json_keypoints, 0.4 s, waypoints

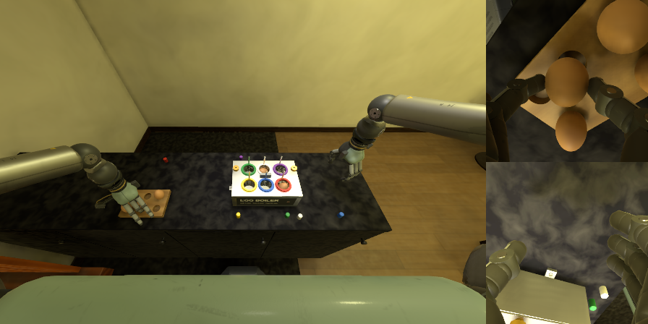R 558 -428 1030, 0 -2 -100, -90 -43 1, 77, tips 0 -49 145, 23 47 147, 0 46 147, -23 47 146. L 425 456 940, -5 -4 -100, 76 64 -7, 35, tips 0 27 145, 23 -85 142, 0 -26 146, -23 -83 144. Base. Head 0 52. Camera 131 1 1616, 62 0 -79, 0 -100 0
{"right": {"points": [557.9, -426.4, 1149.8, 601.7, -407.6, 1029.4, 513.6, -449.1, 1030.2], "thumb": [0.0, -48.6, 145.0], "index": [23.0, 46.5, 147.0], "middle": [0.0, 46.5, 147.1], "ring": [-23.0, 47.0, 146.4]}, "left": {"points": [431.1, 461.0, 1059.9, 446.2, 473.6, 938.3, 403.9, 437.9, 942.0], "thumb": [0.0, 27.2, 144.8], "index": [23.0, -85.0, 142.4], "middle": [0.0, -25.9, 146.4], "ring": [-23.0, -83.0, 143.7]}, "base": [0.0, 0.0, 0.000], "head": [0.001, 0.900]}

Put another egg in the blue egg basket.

{"right": {"points": [558.4, -427.2, 1149.5, 602.2, -407.7, 1029.1, 513.5, -449.5, 1030.0], "thumb": [0.0, -49.7, 145.1], "index": [23.0, 46.8, 147.0], "middle": [0.0, 47.1, 147.1], "ring": [-23.0, 46.6, 146.8]}, "left": {"points": [438.9, 386.1, 1096.9, 449.5, 395.3, 975.9, 417.9, 369.1, 978.2], "thumb": [0.0, 18.7, 142.7], "index": [23.0, -80.6, 144.3], "middle": [0.0, -13.1, 143.1], "ring": [-23.0, -88.3, 139.8]}, "base": [-0.4, 0.0, 0.000], "head": [-0.001, 0.900]}
